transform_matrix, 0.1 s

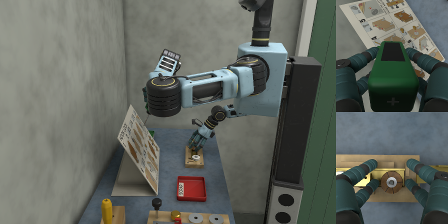R 331 -208 51, 53 14 -84, 27 -96 0, 43, tips 18 -29 131, 19 30 131, -19 30 131, -19 -30 131. L 452 59 360, 41 -29 -86, -81 31 -49, 35, tips 18 26 130, 19 -25 130, -19 -24 130, -19 24 130. Base. Camera 47 1083 706, 30 -89 -33, -95 -32 1
right matrix: 0.808 0.267 0.525 0.331 0.225 -0.964 0.144 -0.208 0.545 0.002 -0.839 0.051; gripper: 0.043; thumb: 0.018 -0.029 0.131; index: 0.019 0.030 0.131; middle: -0.019 0.030 0.131; ring: -0.019 -0.030 0.131
left matrix: -0.412 -0.813 0.412 0.452 -0.905 0.313 -0.289 0.059 0.106 -0.492 -0.864 0.360; gripper: 0.035; thumb: 0.018 0.026 0.130; index: 0.019 -0.025 0.130; middle: -0.019 -0.024 0.130; ring: -0.019 0.024 0.130
base: 0.000 0.000 0.000

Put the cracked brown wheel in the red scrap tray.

right matrix: 0.808 0.267 0.525 0.331 0.225 -0.964 0.144 -0.209 0.544 0.002 -0.839 0.046; gripper: 0.044; thumb: 0.018 -0.030 0.131
left matrix: -0.412 -0.812 0.412 0.451 -0.905 0.312 -0.290 0.059 0.107 -0.492 -0.864 0.361; gripper: 0.020; thumb: 0.018 0.003 0.123; index: 0.024 0.013 0.111; middle: -0.014 0.010 0.114; ring: -0.014 -0.012 0.112
